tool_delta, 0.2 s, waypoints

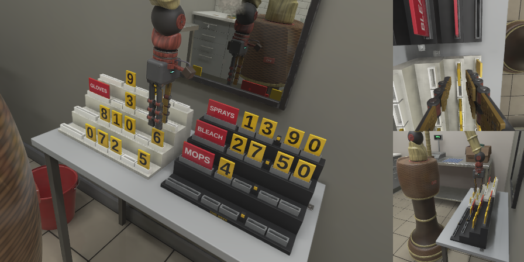R -58 366 705, -1 100 2, -51 1 -86, 30. Base. Camera 1272, 7 49 87, 99 -13 0

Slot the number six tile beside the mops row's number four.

R500500511
